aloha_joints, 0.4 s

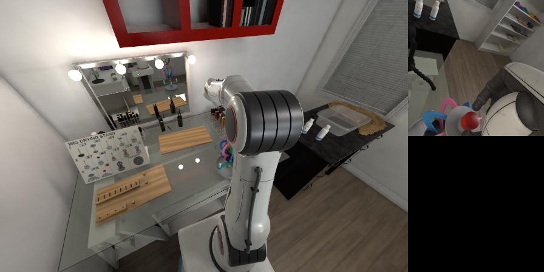R joints 13 10 103 -66 100 90, 487 -235 347, 1 -1 -100, -56 -83 0, 25, tips 21 34 177, 22 98 178, 9 62 105, -14 57 94, -30 55 84. Torso joints 557. Base. Camera 19 128 872, 68 -25 -69, -34 -94 0
[0.223, 0.175, 1.801, -1.145, 1.740, 1.577, 0.18, 0.021, 0.034, 0.177, 0.022, 0.098, 0.178, 0.009, 0.062, 0.105, -0.014, 0.057, 0.094, -0.030, 0.055, 0.084, 0.557, 0.000, 0.000, 0.000]

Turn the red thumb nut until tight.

[0.203, -0.091, 1.993, -1.155, 1.619, 1.443, 0.09, 0.021, 0.042, 0.177, 0.022, 0.091, 0.178, 0.009, 0.062, 0.105, -0.014, 0.057, 0.094, -0.030, 0.055, 0.084, 0.557, 0.000, 0.000, 0.000]
